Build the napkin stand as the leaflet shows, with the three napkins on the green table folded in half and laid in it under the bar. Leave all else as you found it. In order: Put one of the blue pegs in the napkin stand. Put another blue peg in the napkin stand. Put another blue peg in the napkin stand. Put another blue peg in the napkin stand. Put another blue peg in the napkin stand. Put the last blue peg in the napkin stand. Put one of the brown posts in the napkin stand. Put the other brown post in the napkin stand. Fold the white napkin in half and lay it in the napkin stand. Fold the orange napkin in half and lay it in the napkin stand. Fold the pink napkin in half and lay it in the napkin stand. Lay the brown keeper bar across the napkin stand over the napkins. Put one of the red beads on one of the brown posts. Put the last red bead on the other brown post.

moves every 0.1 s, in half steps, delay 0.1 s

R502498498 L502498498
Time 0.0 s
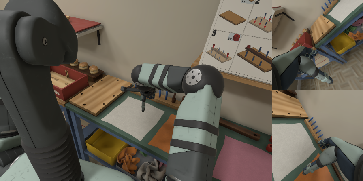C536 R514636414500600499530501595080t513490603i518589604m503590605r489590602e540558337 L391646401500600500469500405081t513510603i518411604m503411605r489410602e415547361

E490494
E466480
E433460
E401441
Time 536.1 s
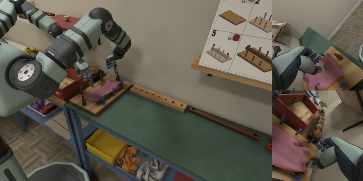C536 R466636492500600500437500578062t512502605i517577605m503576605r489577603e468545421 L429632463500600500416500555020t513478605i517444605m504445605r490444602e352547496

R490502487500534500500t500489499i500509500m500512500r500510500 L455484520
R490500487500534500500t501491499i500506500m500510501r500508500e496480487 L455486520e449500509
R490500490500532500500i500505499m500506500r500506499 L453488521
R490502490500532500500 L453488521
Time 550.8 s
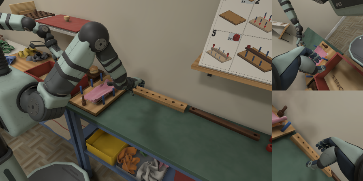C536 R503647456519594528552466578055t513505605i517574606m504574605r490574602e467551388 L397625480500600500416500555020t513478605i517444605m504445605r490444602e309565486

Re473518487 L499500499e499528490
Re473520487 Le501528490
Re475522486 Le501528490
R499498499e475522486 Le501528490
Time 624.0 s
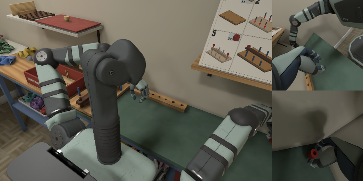C536 R665669392506599509600494499040t513513604i520566606m506566606r492533555e581599347 L505625409500600500417500555020t513478605i517444605m504445605r490444602e416581411

R499506499
hold
R499500499
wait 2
Rt500503500i500496500m500496500
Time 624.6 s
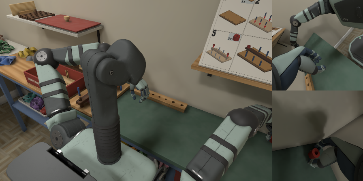C536 R665670392506599509600494499039t513513604i520566606m506566606r492533555e581600348 L505625409500600500417500555020t513478605i517444605m504445605r490444602e416581411

Rt500505500i500494500m500494500
hold
Rt500504500i500494500m500494500
Rt500504500i500494500m500494500
Rt500504500i500494500m500494500
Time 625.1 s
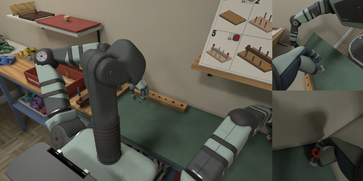C536 R665670392506599509600494499027t513518604i520558606m506558606r492533555e581600348 L505625409500600500417500555020t513478605i517444605m504445605r490444602e416581411

Rt500501500i500494500m500494500
Rt500504499i499497499m499497499
Rt501514497i498494498m499495497r500501498
Rt502523494i498491497m499492496r500500497
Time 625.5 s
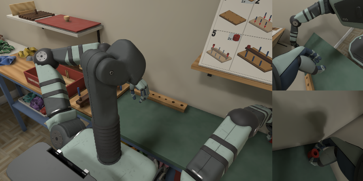C536 R665670392506599509600494499023t513518605i520554606m505554606r492533555e581600348 L505625409500600500417500555020t513478605i517444605m504445605r490444602e416581411

Rt502524493i499490497m500491496
Rt502524492i499487496m500489496r500500498
Ri498487496r500500498
Rr500500498
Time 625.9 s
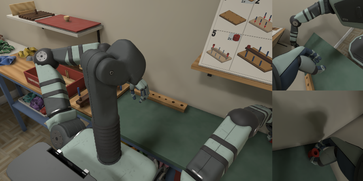C536 R665670392506599509600494499020t512521604i521555606m505554605r492534552e581600348 L505625409500600500417500555020t513478605i517444605m504445605r490444602e416581411

Rt503522493r500500498
hold
Rr500501498
hold
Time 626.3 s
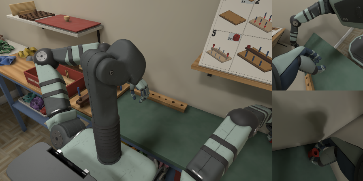C536 R665670392506599509600494499020t512521604i520555606m505554605r492534550e581600348 L505625409500600500417500555020t513478605i517444605m504445605r490444602e416581411

hold
Rr500501499
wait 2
R496492496
R490484493
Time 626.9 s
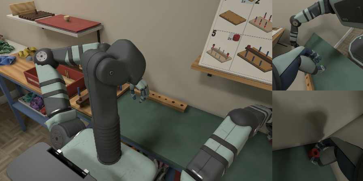C536 R664669392506599509600494499020t512521604i520555606m505554605r492535548e581599347 L505625410500600500417500555020t513478605i517444605m504445605r490444602e416581411

R483482492499498499500
R474482489499494499500
R466486486497488497500
R459488485499484496500
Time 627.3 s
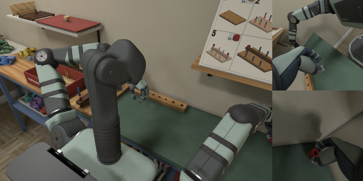C536 R659666390507599508600493504020t512521604i520555606m505554605r492535548e577592345 L505625409500600500417500555020t513478605i517444605m504445605r490444602e416581411

R453490482499482496500
R447490482497480497500
R446490484496478496500
R446490484497476497500
